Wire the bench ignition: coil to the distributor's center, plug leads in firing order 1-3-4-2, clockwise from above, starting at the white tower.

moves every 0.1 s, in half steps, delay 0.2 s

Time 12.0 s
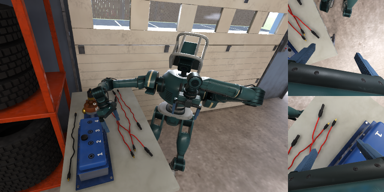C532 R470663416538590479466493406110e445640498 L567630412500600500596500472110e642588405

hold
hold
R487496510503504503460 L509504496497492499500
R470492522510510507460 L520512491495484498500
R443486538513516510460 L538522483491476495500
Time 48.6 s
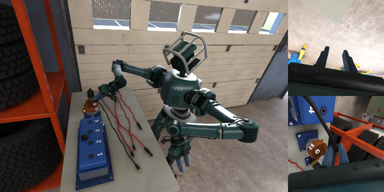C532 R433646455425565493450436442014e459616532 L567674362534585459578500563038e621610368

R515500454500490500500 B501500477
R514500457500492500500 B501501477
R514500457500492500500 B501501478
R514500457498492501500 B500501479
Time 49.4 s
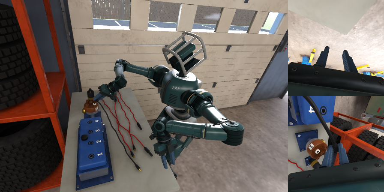C532 R433646456424565493450435442014e464615533 L548674364528585455586500552038e603610363

R512498462500492500500 B501501482
R512500467500494500500 B501500482
R512502467500494500500 B500500482
R510500467500492500500e504490479 B500500483
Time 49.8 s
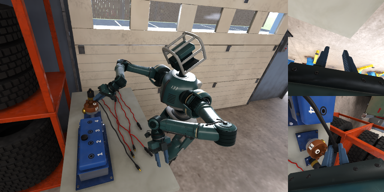C532 R433646455425565493450436442014e467615533 L540674366525585453589500546038e595610362

R510498467500492500500e504492479 B501501484
R510498469500494500500 B501501485
R508502473500494500500 B500500486
R508500474498494501500 B500500487
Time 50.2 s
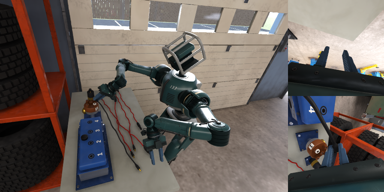C532 R433646455425565493450436442014e469614534 L534674368522585452591500542038e588610361

R509500476498496501500 B501501487
R507500475500496500500 B501501488
R505500476500496500500 B500500489
R507500482500496500500 B500500490
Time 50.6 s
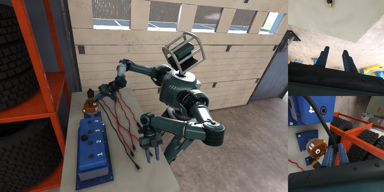C532 R433646455424565493450436443014e471614534 L528674370520585451593500538038e582610360

R508500483500496500500 B500500490
R504500483500496500500 B501500491
R502500486500496500500 B501500493
R503500488 B500500494
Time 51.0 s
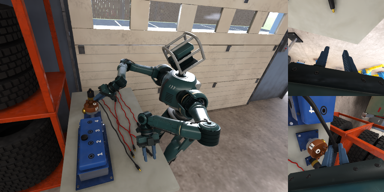C532 R433646456424565494450436442014e473614534 L525674371519585450594500535038e578610360

R503500488500498500500 B500500494
R504498489 B500501495
R501500493500498500500 B500501497
R502500495 B500500498
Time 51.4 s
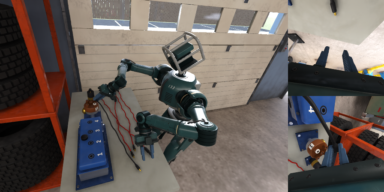C532 R433646456424565494450436442014e474614534 L522674372518585450594500533038e575610360

B500500498
R500500500
hold
hold
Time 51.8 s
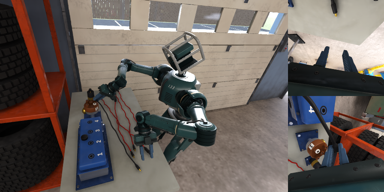C532 R433646456424565494450436442014e475614534 L521674372518585450595500532038e574610360

hold
hold
hold
R503508507500502500500 L495506504500496500496
R506520519500504500500 L486512508500492500500
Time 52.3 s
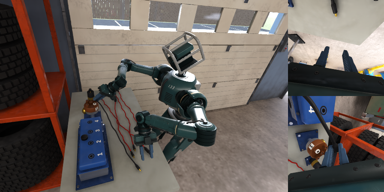C532 R433646455424565494450436442014e475614534 L521674372518585450595500533038e574610360

R512540536500506500500 L472520517500488500500
R515556550500506500500 L464530522500484500500
R517564554500506500500 L461536526500484500500
R521566552499508498500 L463540525500484500500
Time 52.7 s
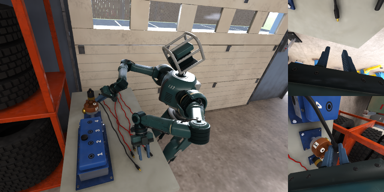C532 R435652461424565496448436444014e474616537 L517677375521585451592500539034e568609362

R523566547499508498500 L471548519501484502500
R523566542502508499500 L481552513501484502500
R522562536502508499500 L492550506500484500500
R520554531500508500500 L499546503500484500500
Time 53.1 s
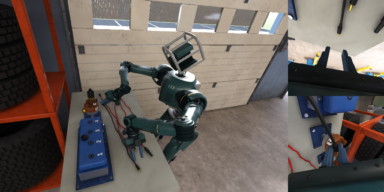C532 R440667472424565500445436447014e473622546 L510687380527585455586500551034e555612366

R513538520500506500500 L501534502501486502500
R507522512500504500500 L503520501501490502500
R505510507
R501504502 L500502500
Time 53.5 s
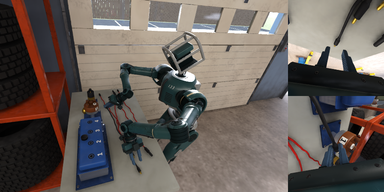C532 R443677478424565504442436450014e473628549 L509696381532585458580500561034e550617367

hold
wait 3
R499498498
hold
hold
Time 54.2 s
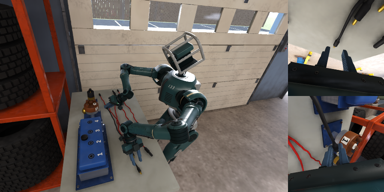C532 R443678478424565505442436450014e473629549 L509697381532585459579500561034e550618367

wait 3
L509512490500508500500
L517524479499516498500
L517534479497516499500
L512538484498512501500e513524490
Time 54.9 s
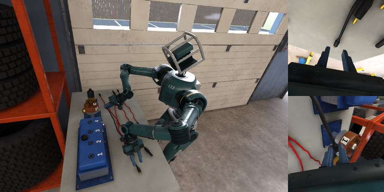C532 R443678478424565504442436450014e473629549 L511699379531585457582500558034e551618367

L507536490e509528492
L503530497500502500500
L499522498
L500514500
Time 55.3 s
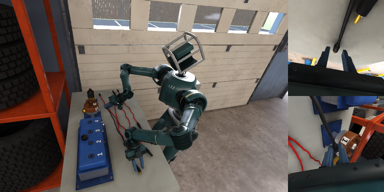C532 R443678478424565504442436450014e473629549 L513706376528585454586500552034e553623365

hold
hold
L500504500500500500466
L500502500
L500500500
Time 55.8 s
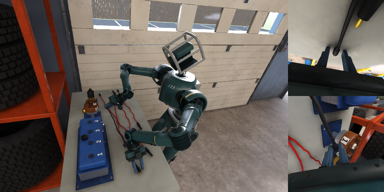C532 R443678478424565504442436450014e473629549 L513708376528584454586500552033e552624365

hold
hold
hold
hold
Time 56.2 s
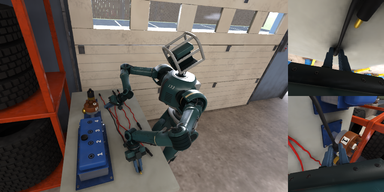C532 R443678478424565505442436450014e473629549 L513708376528584454586500552015e552624365

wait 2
R499494498493504499500 L498486501505498507500
R501484497485508496500 L497468503510494513500
R504470498477510493500 L498440505515492520500
R501458497469512490500 L496414506519488524500
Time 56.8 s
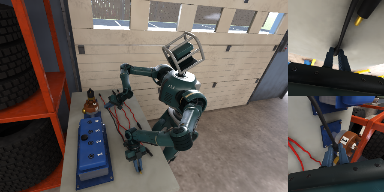C532 R443677478425566504440434454014e473629549 L513706376525586456585502553014e554624364

R501452497467514488500 L494402507521486528500
R501452497467514490500 L492402508521488528500
R498452501467514490500 L488402512522488525500
R496454506467512490500 L481404521522488525500e540482498
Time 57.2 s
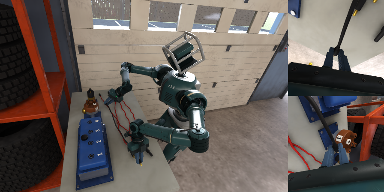C532 R444668478430571495432431476014e473628554 L512687378510595471579510561014e569619359

R489460516467512490500 L469412538520488526500e522478501
R484466524467514490500 L458422553521488528500e502476505
R482474530467514490500 L448436566521488528500e485480506
R482478534467514490500 L441450574521486528500e473482508
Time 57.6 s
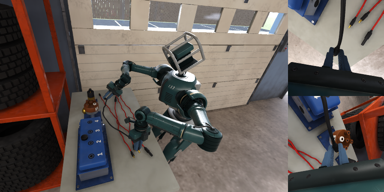C532 R442658480434573483425433501014e475627562 L506666384492599488571514570014e579615358

R479484537467514490500 L437466580521488528500
R477488538467514490500 L434476584521488528500
R477492536467512490500 L433484586521488528500
R476494539467512490500 L433488586521488528500
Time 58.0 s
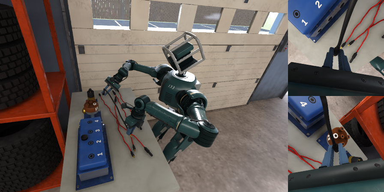C532 R438654488437573472422443525014e480629575 L493656401472596502560516578014e574610360

R476496539467514490500 L433492586521488528500e454492516
R476496539467514488500 L433494586522488530500e452488521
R476498539467514488500 L432496584522488530500
R476500541467514490500 L434498584521488528500
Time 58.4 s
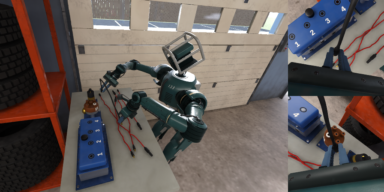C532 R433652496439569460422458546014e487633587 L479654421452587513549514586014e563609363

R476500541467514490500 L434498584521488528500
R476502539467514490500 L432498584521488528500
R476504539467514490500 L433500582519488529500
R476506539469512490500 L433504582519488529500e430528544
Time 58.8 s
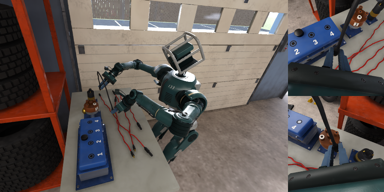C532 R427652505440562449425478563014e495635597 L464653440434572521538508592014e550609369

R476506541475510493500 L436506583517490523500e427530554
R476510541481508495500 L437510580512492517500e430532559
R478514540 L437514580505496511500e432526569
R478518540 L439518579e436520578
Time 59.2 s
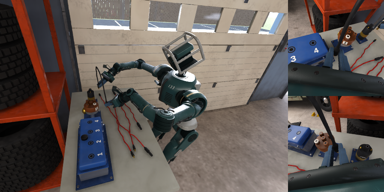C532 R422654514439554442430497572014e502635603 L450654459421556524530501596014e534614379

R477518538 L439520579e444516581
R477518538 L440520577e450518585
R481518537 L445520570e459518581
R483514531 L454516560e470518570
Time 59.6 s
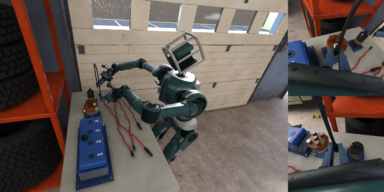C532 R417657523439553441431500572014e506635606 L436657477419554524529500596014e520618396

R487510521 L468512540e482510549
R494506511 L481506521
R498502505 L491502508
hold
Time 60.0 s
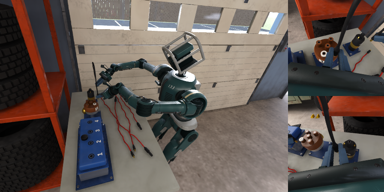C532 R414660529439553441431500572014e507635607 L428660489419553524528500596014e513622412

hold
hold
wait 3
R475498502 L483504496
R448500505 L464506494
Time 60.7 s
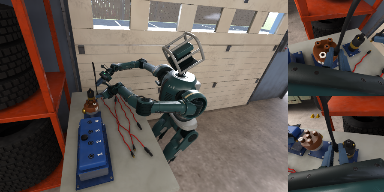C532 R413660530439553441431500572014e507635607 L427661490419553524528500596014e513622413

R438504503 L454508485
R444508501 L453508477
R461512500500502500500 L465512480
R478516501 L480516489
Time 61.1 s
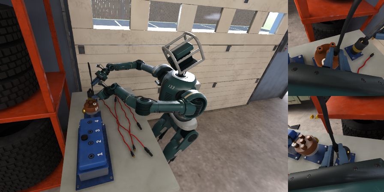C532 R403661530439553441431500572014e502638602 L419662487419554524528500596014e512623416

R492518501 L491518495
R498518501 L497518499
R500524500e500500500 L500522500
R500526500 L500526500
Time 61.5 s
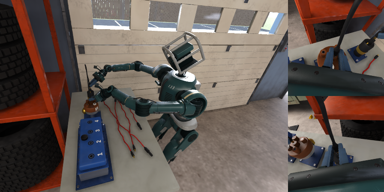C532 R398664530438553442431500573014e498640599 L415666485419553524529500596014e512626417

R500522500 L500524500
hold
hold
hold
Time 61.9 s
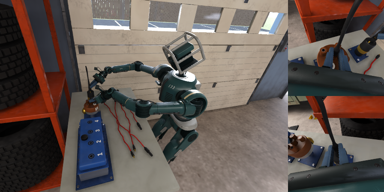C532 R399667530438552441431500573014e498640599 L415668485418552524528501596014e512629417

R500520500 L500520500
R500526500 L500528500
R500534500 L500534500
R500538500 L500540500
R500540500 L500538500
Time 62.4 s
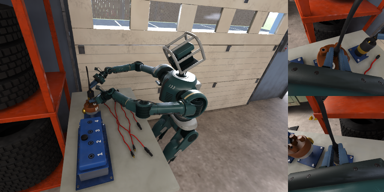C532 R399668530437550441432499573014e498640599 L415669485417551524528501596014e512630417

R500538500 L500540500
hold
hold
hold
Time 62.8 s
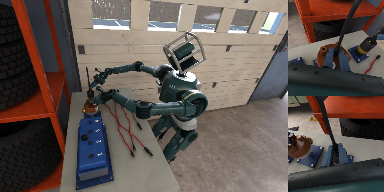C532 R399669530436549441432499573014e499641599 L415670485417550524528501596014e512631417

hold
R500524500 L500526500
R503512501 L500514500e497488503
R503504501 L500504500e502484504
R503498501 L500498500e501490502
R503496501 Le501492502
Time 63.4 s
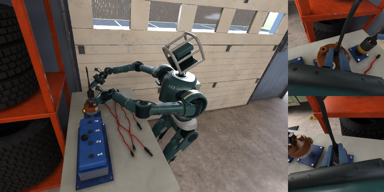C532 R399669530437551441431500573014e499641599 L415670485418552524529500596014e512630417

hold
L502496499
hold
R503496501500500500511 L502496499500500500511
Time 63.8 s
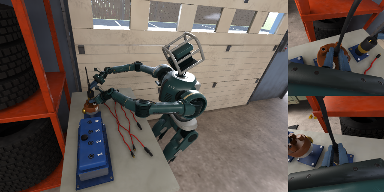C532 R399669530438553442431500573014e498641599 L415670485419553524528500596014e512628418

hold
hold
hold
R501502502 L500504500
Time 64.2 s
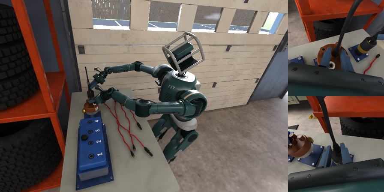C532 R399668530438552442431500573025e498641599 L416669485419553524529500596025e512628417

R505500507 L508502499
R512498512 L519498494
R525494522 L537494490
R535494530502498499500 L552492488
